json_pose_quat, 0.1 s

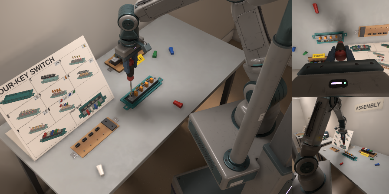R 355 395 212, 0 0 -100, -51 86 0, 31. Base. Camera -538 646 1076, 63 -22 -75, -33 -95 1
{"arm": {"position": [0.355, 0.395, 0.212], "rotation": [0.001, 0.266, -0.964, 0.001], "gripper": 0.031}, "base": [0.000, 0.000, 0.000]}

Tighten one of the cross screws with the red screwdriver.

{"arm": {"position": [0.356, 0.394, 0.212], "rotation": [0.001, 0.510, -0.860, 0.001], "gripper": 0.022}}
